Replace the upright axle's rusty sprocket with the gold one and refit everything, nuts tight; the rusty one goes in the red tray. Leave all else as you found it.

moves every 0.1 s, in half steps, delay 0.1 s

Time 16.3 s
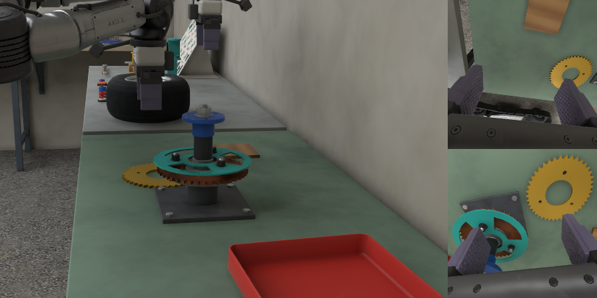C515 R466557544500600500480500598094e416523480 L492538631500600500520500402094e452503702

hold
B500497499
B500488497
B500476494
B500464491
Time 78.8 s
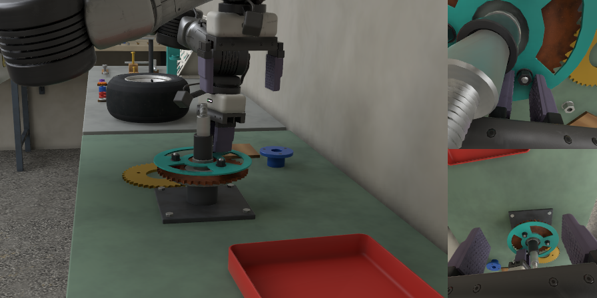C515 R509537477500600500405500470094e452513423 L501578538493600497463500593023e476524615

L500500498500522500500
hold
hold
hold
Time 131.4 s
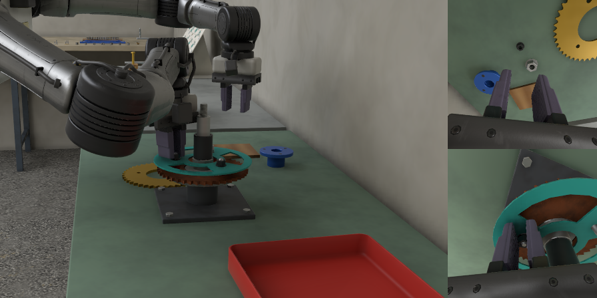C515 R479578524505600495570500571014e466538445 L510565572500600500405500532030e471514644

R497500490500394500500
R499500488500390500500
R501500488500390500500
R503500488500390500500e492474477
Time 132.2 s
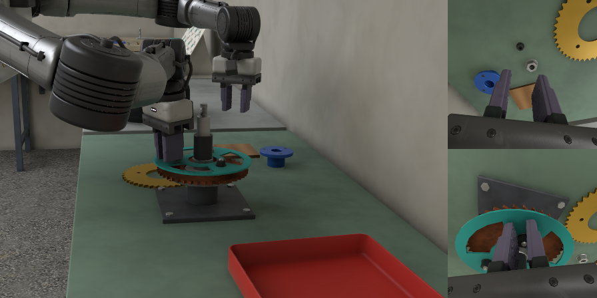C515 R479578520505600505425500566014e463528437 L510565572500600500405500532030e471514644

R506500497500436500509
hold
hold
R500500500500508500500
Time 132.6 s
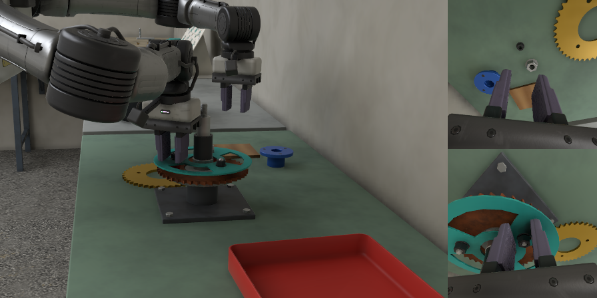C515 R480578519502600507405500532024e463527436 L510565572500600500405500532030e471514644

R496500502500546500500
R492500505500588500500
R491500507500608500500
R493500509500610500500e508514515
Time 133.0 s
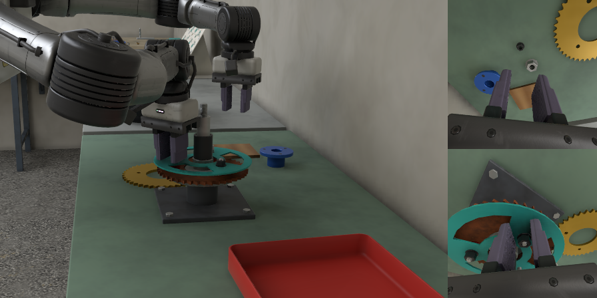C515 R479578520505600505429500570023e463530437 L510565572500600500405500532030e471514644

R497500510500610500500
R497500510500610500500
R499500510500610500500
R501500512500610500500
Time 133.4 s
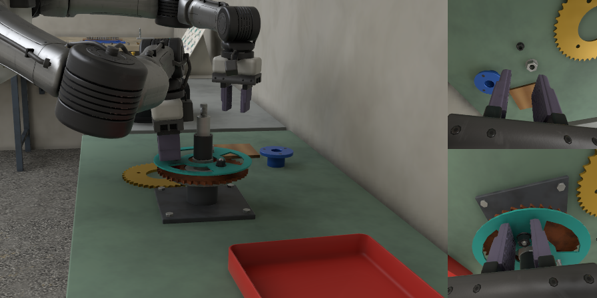C515 R478578522507600499505500600023e465534442 L510565572500600500405500532030e471514644

R505500512500610500500
R507500509500602500484e506518519
R502500504500562500500
R500500502500522500500
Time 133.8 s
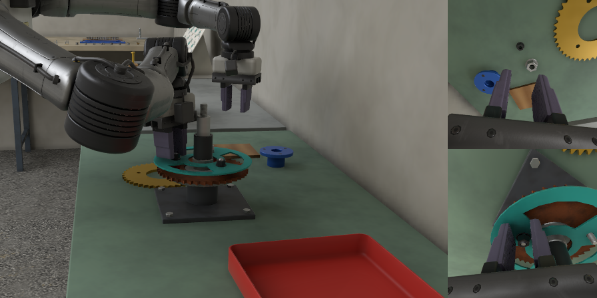C515 R479578524505600495573500569023e466539446 L510565572500600500405500532030e471514644

hold
hold
hold
R500500498500492500500
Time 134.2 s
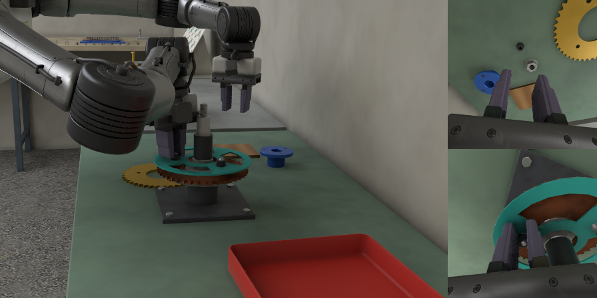C515 R479578524504600494575500566014e466539446 L510565572500600500405500532030e471514644

R498500496500452500500
R495500492500412500500
R497500490500394500500
R499500488500390500500e493472475
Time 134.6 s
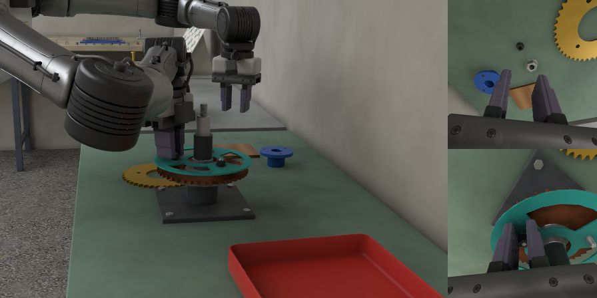C515 R479578523506600497539500592014e465536443 L510565572500600500405500532030e471514644

R501500488500390500500e493470475
R503500490500392500500e494472477
R505500489500392500500
R507500491500390500500
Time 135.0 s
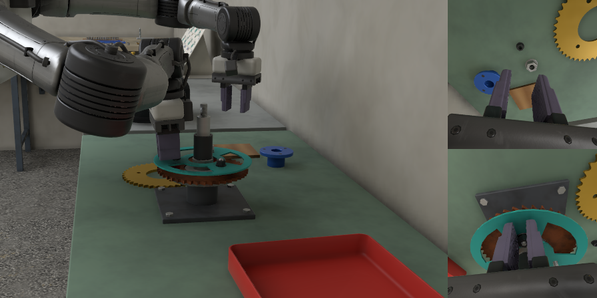C515 R479577521506600503458500591014e464530438 L510565572500600500405500532030e471514644

R509500493500388500500
R510500495500398500500
R506500497500438500500
R502500500500478498500
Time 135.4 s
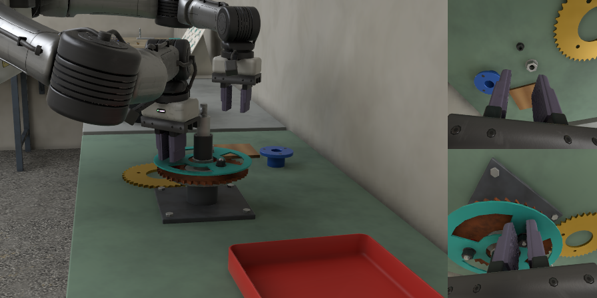C515 R480577519502600507407500536014e463527436 L510565572500600500405500532030e471514644

hold
R500500500500500500500
hold
R500500500500500500510
R500500500500500500509
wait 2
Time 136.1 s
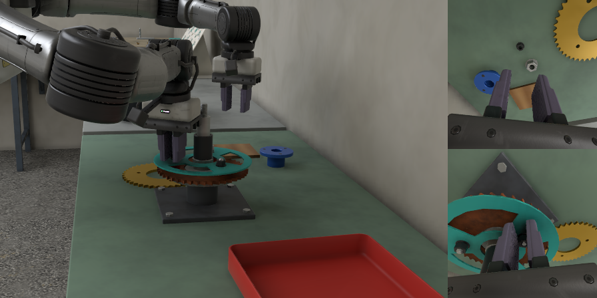C515 R480577519502600507405500532014e463527436 L510565572500600500405500532030e471514644

hold
hold
R500500500500508500500
R496500502500546500500
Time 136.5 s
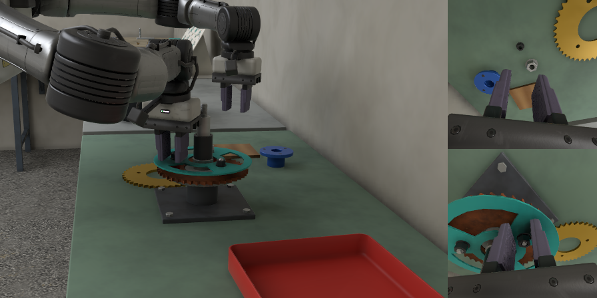C515 R480577519502600507406500533023e463527436 L510565572500600500405500532030e471514644

R492500505500588500500e503508506
R493500509500606500500
R493500509500610500500
R495500511500610500500
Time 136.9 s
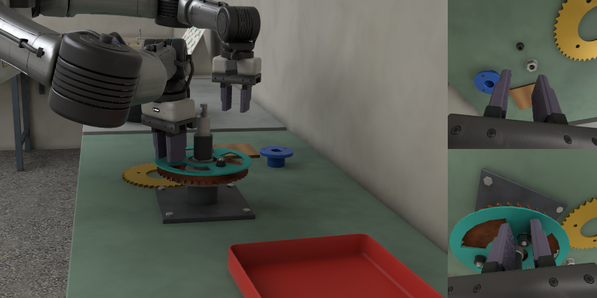C515 R479577520506600504445500583023e464530438 L510565572500600500405500532030e471514644

R497500510500610500500
R501502510500610500500e508520521
R501500512500610500500e510516523
R503500510500610500500
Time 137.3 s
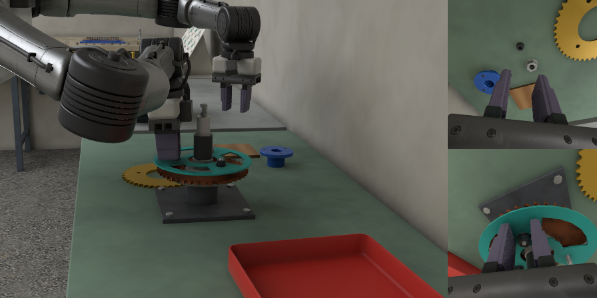C515 R479578523507600498525500597023e466535443 L510565572500600500405500532030e471514644

R505500510500602500484
R505500506500564500500
R502500502
hold
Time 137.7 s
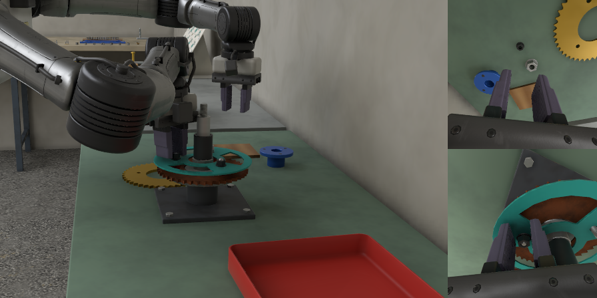C515 R479577524504600494575501566023e466538446 L510565572500600500405500532030e471514644

hold
hold
R500500500500492500500
R498500496500454500500
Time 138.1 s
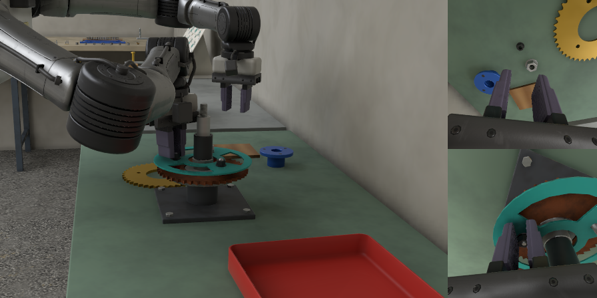C515 R479577524504600494575501567014e466538446 L510565572500600500405500532030e471514644

R495500492500412500500
R495500490500394500500
R497500488500392500500e493472475
R501500488500390500500e493470475
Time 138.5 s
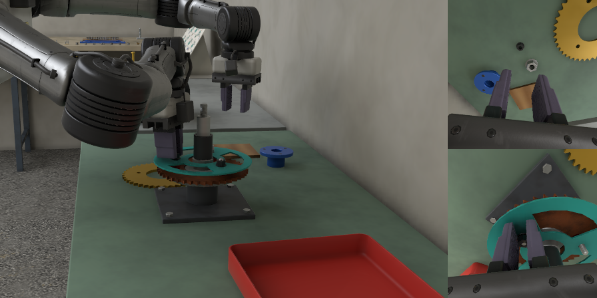C515 R478577522507600498519500598014e465534442 L510565572500600500405500532030e471514644

R503500490500390500500e491476475
R505500489500390500500e492478481
R507500491500390500500e494476483
R509500491500390500500
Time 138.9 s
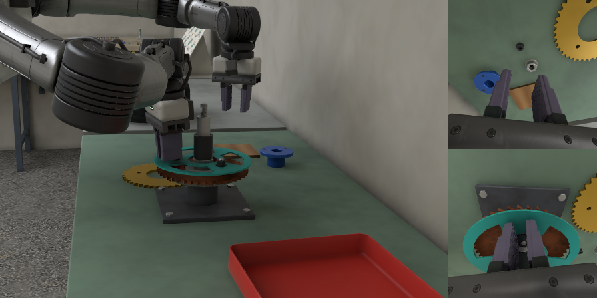C515 R479577520506600504440500580014e463528437 L510565572500600500405500532030e471514644

R509500493500398500510
R506500495500438498509
R502500498500478498500
hold
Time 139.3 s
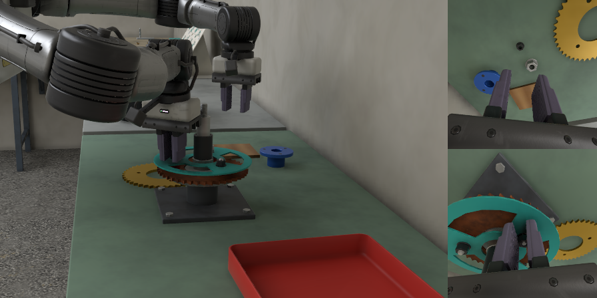C515 R480577519503600507405500532020e463526436 L510565572500600500405500532030e471514644

R500500502500508500500
R496500504500548500500
R492500505500588500500
R491500507500606500500e505514512
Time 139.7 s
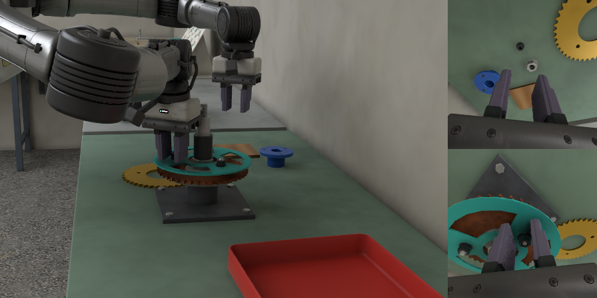C515 R480577519504600506416500554023e463528437 L510565572500600500405500532030e471514644

R493500509500610502500e508514515
R495500511500610500500
R497500510500610500500
R499500510500610500500
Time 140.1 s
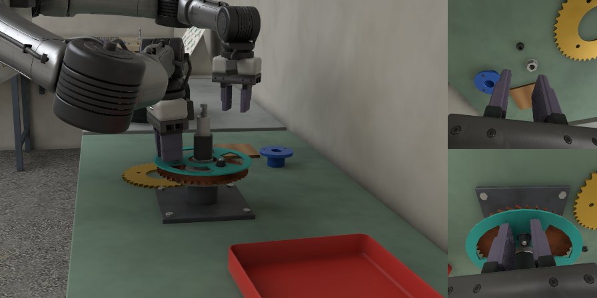C515 R478577521507600501483500599023e464533441 L510565572500600500405500532030e471514644

R501500512500610500500
R505500512500610500500e508520523
R507500509500604500484e506518517
R504500504500564500500e503510510
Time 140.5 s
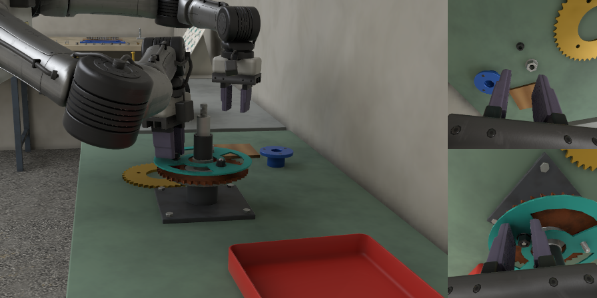C515 R479577524505600495562501579023e466538446 L510565572500600500405500532030e471514644

R500500502500522500500
hold
R500500500
hold
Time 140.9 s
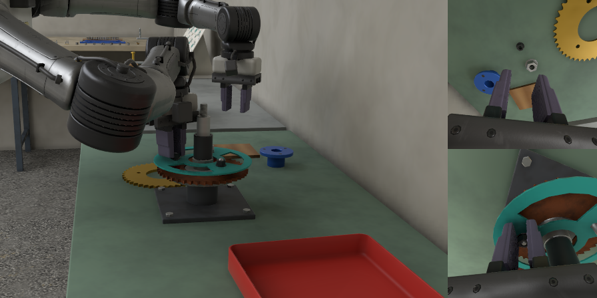C515 R479577524504600494575501566014e466538446 L510565572500600500405500532030e471514644

R500500498500492500500
R498500496500452500500
R495500492500412500500
R497500490500394500500
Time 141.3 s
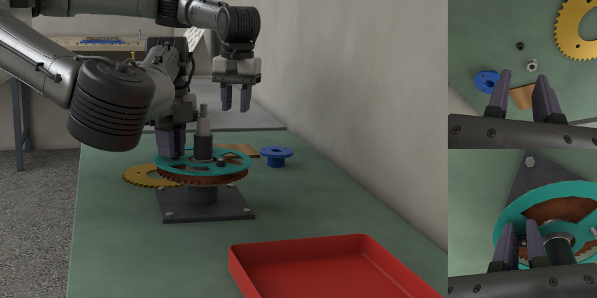C515 R479577524506600496557500582014e466536444 L510565572500600500405500532030e471514644

R499500488500392500500e494472477
R501500488500390500500
R503500488500390500500
R505500489500390500500
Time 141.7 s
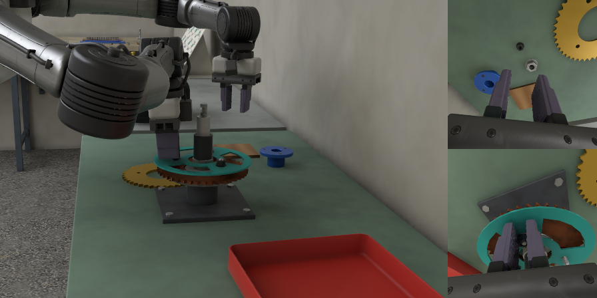C515 R478577521507600501477500597014e464531439 L510565572500600500405500532030e471514644

R507500491500390500500
R509500493500392500500e497478486
R509500493500400500500e499478492
R506500497500436500500e499488494
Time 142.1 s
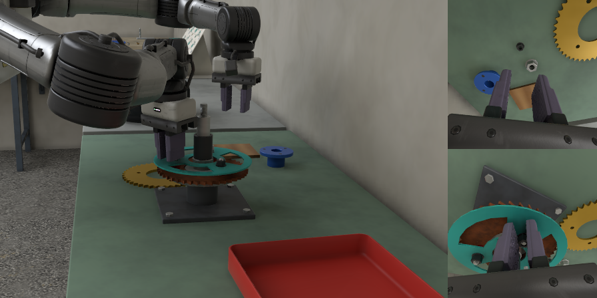C515 R480577519503600506413500549014e463527436 L510565572500600500405500532030e471514644

hold
hold
R500500500
R500500500500500500510
R500500500500500500509
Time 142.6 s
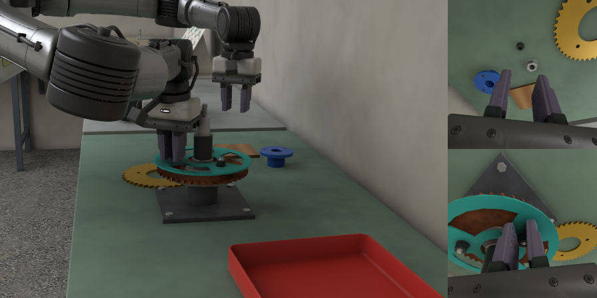C515 R480577519502600507405500532014e463526436 L510565572500600500405500532030e471514644

hold
hold
R500500500500508500500
R496500502500546500500
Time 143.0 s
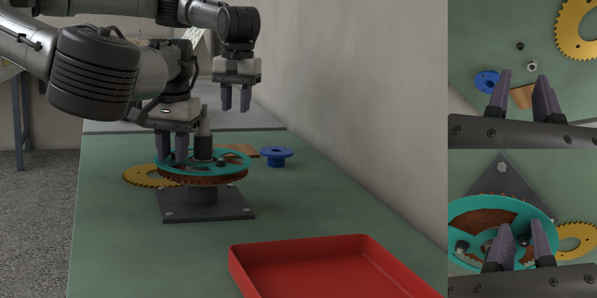C515 R480577519502600507406500533023e463526436 L510565572500600500405500532030e471514644

R492500505500588500500
R491502507500606500500
R493500509500608500500e508514517
R495500511500610500500
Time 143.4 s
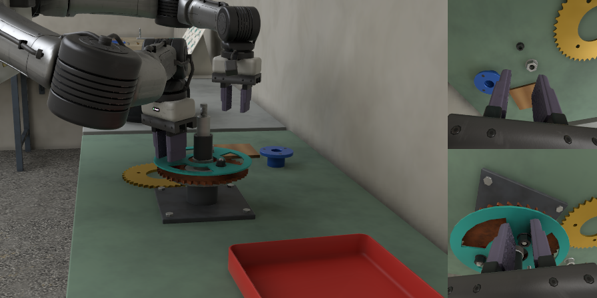C515 R479577520506600504445500583023e464530438 L510565572500600500405500532030e471514644

R499500510500610500500
R501500510500610500500
R501500512500610500500
R503500512500610500500e508520523
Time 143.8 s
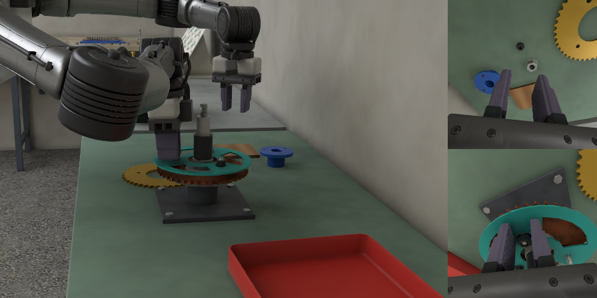C515 R479577523507600498525500597023e465536443 L510565572500600500405500532030e471514644

R505500510500602500484e506518517
R504500504500562500500e503510510
R500500502500522500500
R500500500
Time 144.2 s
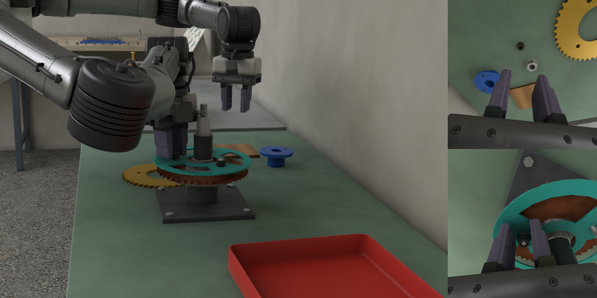C515 R479577524504600494575500566015e466538446 L510565572500600500405500532030e471514644

hold
hold
R500500500500492500500
R498500496500454500500
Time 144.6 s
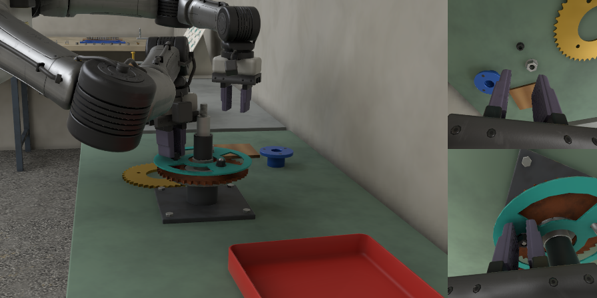C515 R479577524504600494574501567014e466538446 L510565572500600500405500532030e471514644

R495500492500412500500
R495500490500394500500
R497500488500390500500
R501500488500390500500e491474475
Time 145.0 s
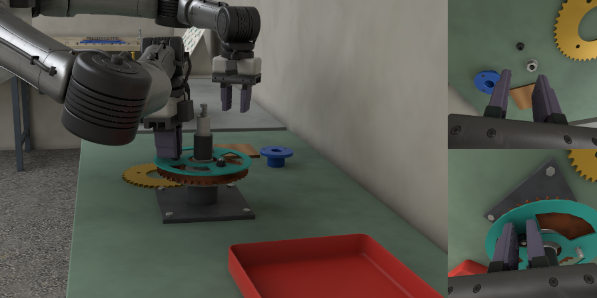C515 R478577522507600499509500600014e465534442 L510565572500600500405500532030e471514644

R503500490500390500500e494470477
R505500489500390500500e494474481
R507500491500390500500e494478483
R509500493500392500500e497480488
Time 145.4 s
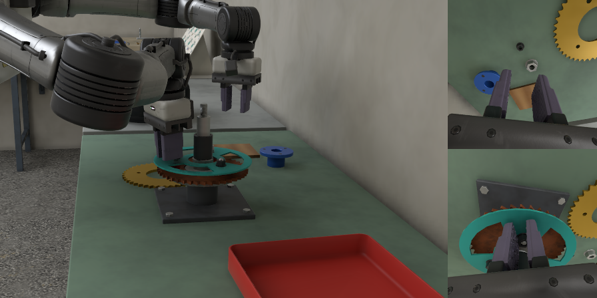C515 R479577520505600505432500573014e463528437 L510565572500600500405500532030e471514644

R509500493500398498510e497482490
R506500497500436498509
hold
hold
